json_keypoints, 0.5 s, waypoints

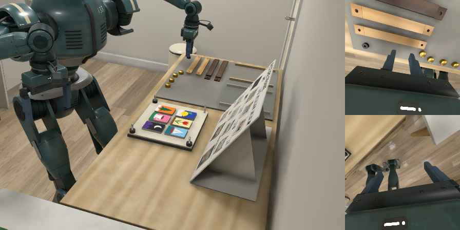R 327 -303 975, 0 -1 -100, 0 -100 1, 110. L 166 555 886, 0 0 -100, 41 -91 0, 36. Base. Camera 1136 -782 1504, -53 68 -51, 76 64 7
{"right": {"points": [326.7, -301.5, 1094.8, 326.8, -237.5, 974.3, 326.8, -367.5, 975.4]}, "left": {"points": [165.3, 554.5, 1006.2, 177.1, 529.1, 886.2, 154.5, 580.1, 886.2]}, "base": [0.0, 0.0, 0.000]}

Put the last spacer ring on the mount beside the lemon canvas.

{"right": {"points": [326.6, -302.1, 1095.8, 326.7, -237.0, 975.8, 326.7, -367.0, 975.7]}, "left": {"points": [96.2, 651.8, 996.2, 107.2, 627.2, 876.0, 84.6, 678.1, 876.4]}, "base": [-0.1, 0.0, 0.000]}
